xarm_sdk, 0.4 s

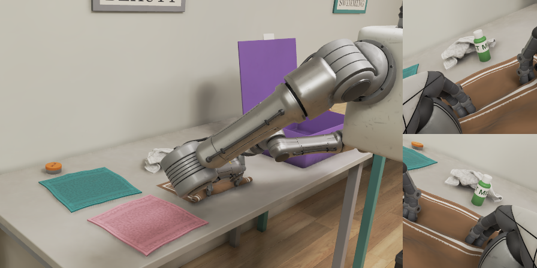R 598 -48 23, 3 27 -96, 100 -1 3, 65, tips 12 11 134, 25 90 135, 7 94 135, -12 85 132. L 598 80 22, 3 -27 -96, -100 0 -3, 51, tips 13 -18 134, 25 -83 135, 7 -86 135, -11 -84 132. Base. Camera -357 1099 667, 66 -69 -31, -71 -71 7
right.set_servo_cartesian([598.3, -48.3, 22.9, 178.2, -15.5, 90.1])
right.set_gripper_position(536)
right.move_thumb(12.1, 10.8, 133.8)
right.move_index(24.9, 90.4, 135.3)
right.move_middle(6.7, 94.5, 134.6)
right.move_ring(-11.9, 85.5, 131.6)
left.set_servo_cartesian([598.4, 80.0, 22.0, -178.0, -15.7, -90.7])
left.set_gripper_position(415)
left.move_thumb(13.2, -18.0, 133.9)
left.move_index(24.5, -83.3, 135.1)
left.move_middle(6.8, -86.3, 135.0)
left.move_ring(-11.5, -84.3, 131.7)
base.move(0.0, 0.0, 0.0)

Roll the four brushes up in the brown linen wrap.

right.set_servo_cartesian([597.0, -48.1, 19.5, 179.7, -15.5, 89.8])
right.set_gripper_position(413)
right.move_thumb(12.2, 18.5, 133.8)
right.move_index(24.9, 87.0, 135.3)
right.move_middle(6.8, 89.2, 134.3)
left.set_servo_cartesian([598.0, 79.9, 18.6, -179.8, -15.7, -90.3])
left.set_gripper_position(293)
left.move_thumb(13.2, -24.7, 133.1)
left.move_index(24.1, -80.1, 135.0)
left.move_middle(6.6, -82.3, 134.8)
left.move_ring(-11.3, -82.8, 131.5)
base.move(0.0, 0.1, 0.0)
